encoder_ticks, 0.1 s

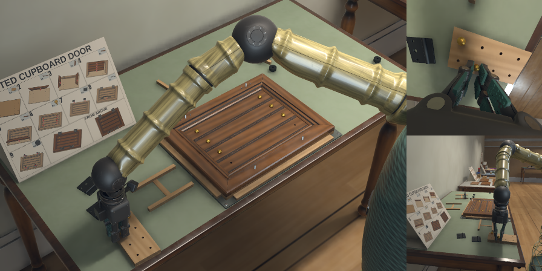R joints 108 -4 49 74 -56 -57 2, 799 191 38, 1 0 -100, -86 51 -1, 14. Torso joints 609. Base. Camera 200 982 1361, 29 -65 -70, -91 -41 1
3279,2004,2601,2893,1408,1395,2071,14,609,0,0,2048

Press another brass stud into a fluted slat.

3288,2006,2604,2897,1413,1390,2069,7,609,0,0,2048
